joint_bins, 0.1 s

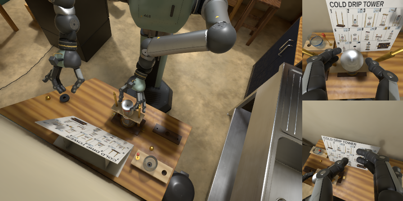R joints 140 60 -124 124 -65 -12 -120, 591 -298 441, 67 0 -74, 1 -100 1, 19, tips 0 -20 144, 23 18 146, 0 18 146, -23 102 129. L joints 107 3 -117 116 -58 -42 -95, 527 -85 256, 67 -27 -69, -41 -91 -4, 68, tips 0 42 145, 23 -36 146, 0 -44 147, -23 -86 140. Torso joints 793. Base. Camera 900 13 1039, -46 2 -89, -13 99 9

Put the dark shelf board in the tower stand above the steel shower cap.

128 128 128 128 128 128 128 40 128 128 128 128 128 128 128 128 128 128 128 128 128 128 128 128 128 128 128 143 128 128 128 128 128 128 128 128 128 128 123 124 128 128 128 128
